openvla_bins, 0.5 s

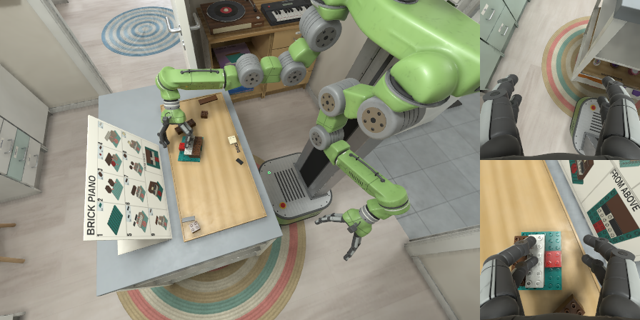R -266 -70 908, -1 89 45, -100 -3 3, 73, tips 18 -45 146, 18 45 147, -18 45 147, -18 -46 145. L 352 289 807, -46 67 58, -55 -73 41, 126, tips 18 74 147, 18 -74 147, -18 -74 147, -18 74 147. Base. Camera 835, 1 -48 -88

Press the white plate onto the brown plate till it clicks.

128 123 119 128 128 128 148 128 128 128 128 128 128 128 128 128 128 129 129 128 128 128 128 128 128 255 128 128 128 128 128 128 128 128 128 128 128 128 128 128 128
